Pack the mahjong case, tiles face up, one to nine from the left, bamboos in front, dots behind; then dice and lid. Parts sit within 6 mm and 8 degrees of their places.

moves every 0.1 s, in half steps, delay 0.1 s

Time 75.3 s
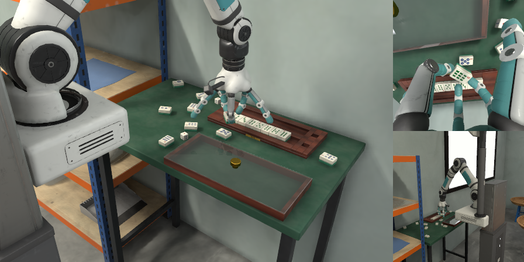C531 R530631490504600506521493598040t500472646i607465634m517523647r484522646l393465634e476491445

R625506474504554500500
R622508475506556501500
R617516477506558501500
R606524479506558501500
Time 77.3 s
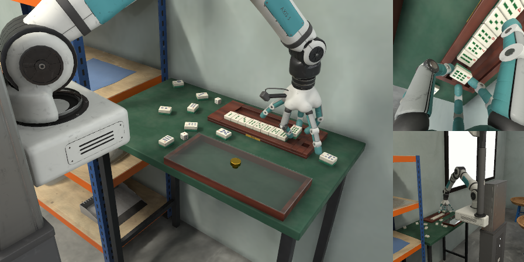C531 R573639482508599510583488555040t500472646i607465634m517523647r484522646l393465634e499511441

R496520500
R496520500498500499500
R496514498
R495506496
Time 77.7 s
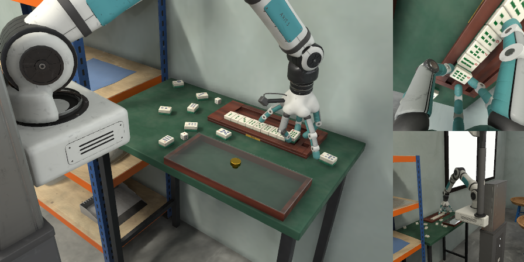C531 R573644482508599509583489555040t500472646i607465634m517523647r484522646l393465634e500513442

R495502496497500501500
R500502500492500508500
R503506503489500510500t500501500m499499500
R503506503488500508500t500499500m500499500
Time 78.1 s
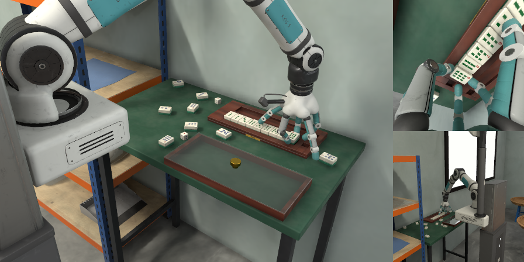C531 R573645482504600505583493555040t500473646i607465634m517524647r484522646l393465634e500515443

R501502503491500505500m501500500r500501500
Rt500499500m501501500r499501500
Rt500498500r499502500
Rt500498500m501502500r498502500
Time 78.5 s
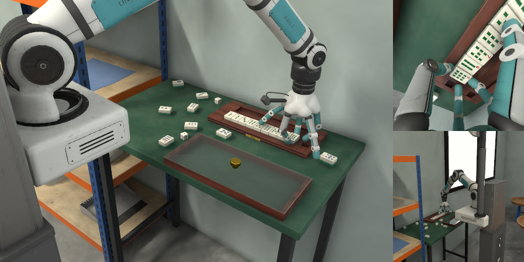C531 R573646482501600500583499556041t500472646i607465634m517524647r484523646l393465634e502519445

Rt500495500m503504500r498503500
Rm504504500
R498496499t500496500m503504500
R498480499m502503500
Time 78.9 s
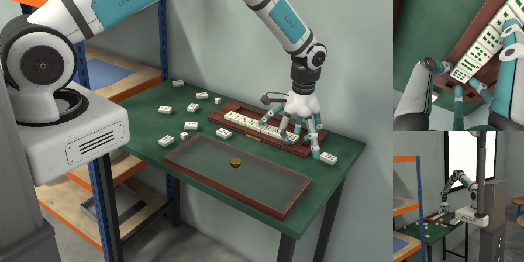C531 R573646482501600500583499556049t500467646i607465634m520527646r482525646l393465634e502519445

R493464506500498500500t500500501i506498495m499499500r500500501l494498495
R469452530500496500500t500503501m497496500r501498501
R442454557500492500500t500504500
R424462578500490500500t500502500m499499500r500499500
